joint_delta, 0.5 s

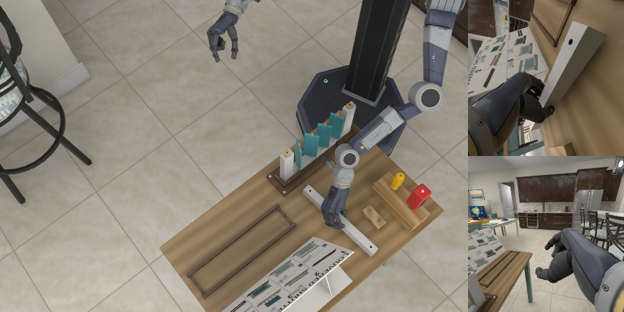R joints 91 32 -62 120 53 -54 28, 502 -321 363, 63 46 -63, 78 -44 45, 30, tips 15 16 124, 15 78 125, 7 43 74, -10 40 66, -21 39 59. L joints 14 55 -79 36 9 -40 25, 708 216 37, 19 54 -82, -94 34 0, 20, tips 16 -29 124, 21 -64 125, 4 -64 125, -13 -63 122, -28 -62 110. Torso joints 610. Base. Camera 1286 308 1779, -32 -27 -91, -51 86 -8

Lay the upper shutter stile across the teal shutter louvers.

R502497498500500501496499t500500500i500500500m500500499r500500500l500500499 L639529463699626493298485t502470487i499517494m501508497r500504499l500500500 T501 B500500500
